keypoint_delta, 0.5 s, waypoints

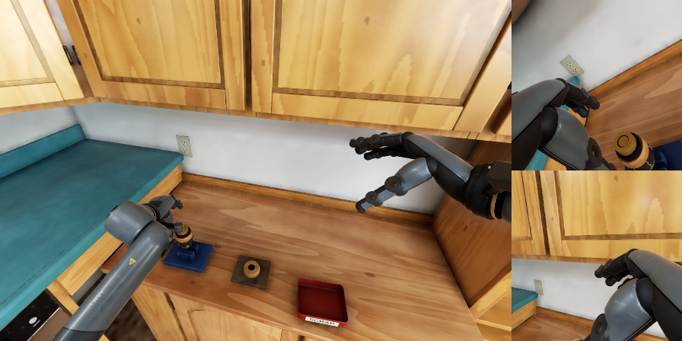R 177 207 304, -65 64 42, 20 -38 90, 96, tips 17 -13 122, 29 106 123, 6 107 125, -18 107 121. L -251 499 473, -1 96 26, 6 26 -96, 95, tips 17 9 123, 29 -102 125, 6 -103 125, -13 -40 67. Base. Camera 721, 0 55 83, 100 0 0

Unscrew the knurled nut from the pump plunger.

R500500501 L501546565502479454503537427t500491501i499511500m500509500r500500500 B500500500
